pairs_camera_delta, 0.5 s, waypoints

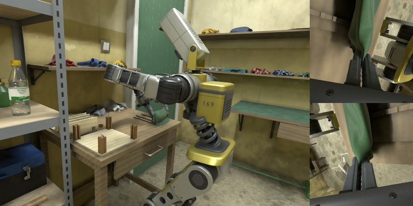R 79 43 1230, 34 91 -23, -68 40 61, 4. L -21 68 1093, 48 88 -5, 71 -42 -57, 5. Base. Camera 1182, 6 -97 -22

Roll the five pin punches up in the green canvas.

R: position x=+18 y=+22 z=-10 rotation rx=+1.5 ry=-0.1 rz=+2.2 grip=-4 | L: position x=+17 y=+21 z=-10 rotation rx=+1.9 ry=-0.7 rz=+1.8 grip=+2 | base forward=+0 left=+0 turn_left=+0.0
